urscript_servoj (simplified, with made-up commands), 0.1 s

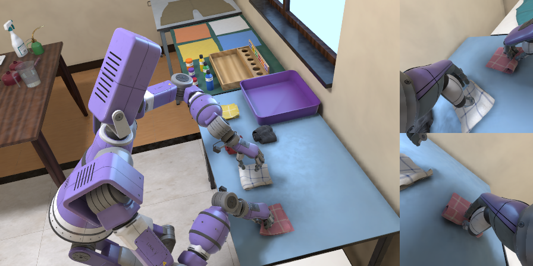R joints 54 33 -50 111 8 -74 52, 511 -100 777, 10 0 -100, 99 6 10, 0, tips 16 46 119, 20 60 124, 4 61 123, -12 61 122. L joints 99 48 -89 117 39 -62 61, 515 99 863, 3 -1 -100, -95 32 -3, 37, tips 15 -21 125, 21 -72 125, 4 -73 125, -13 -73 121. Torso joints 405. Base. Camera 367 -804 1876, -2 75 -66, 99 -9 -13
right: servoj([0.9414, 0.5737, -0.8713, 1.9443, 0.1411, -1.2873, 0.9129])
right: rq_move(255)
right: set_thumb([0.016, 0.046, 0.119])
right: set_index([0.020, 0.060, 0.124])
right: set_middle([0.004, 0.061, 0.123])
right: set_ring([-0.012, 0.061, 0.122])
left: servoj([1.7305, 0.8377, -1.5484, 2.0363, 0.6846, -1.0834, 1.0656])
left: rq_move(158)
left: set_thumb([0.015, -0.021, 0.125])
left: set_index([0.021, -0.072, 0.125])
left: set_middle([0.004, -0.073, 0.125])
left: set_ring([-0.013, -0.073, 0.121])
set_torso([0.405])
set_base([0.000, 0.000, 0.0000])

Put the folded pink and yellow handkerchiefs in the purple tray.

right: servoj([0.9172, 0.5813, -0.8710, 1.9532, 0.0888, -1.2466, 0.9339])
right: set_thumb([0.018, 0.059, 0.113])
right: set_index([0.020, 0.046, 0.120])
right: set_middle([0.005, 0.055, 0.122])
right: set_ring([-0.012, 0.058, 0.122])
left: rq_move(159)
left: set_thumb([0.015, -0.022, 0.125])
left: set_middle([0.004, -0.074, 0.125])
set_base([0.000, 0.000, -0.0001])
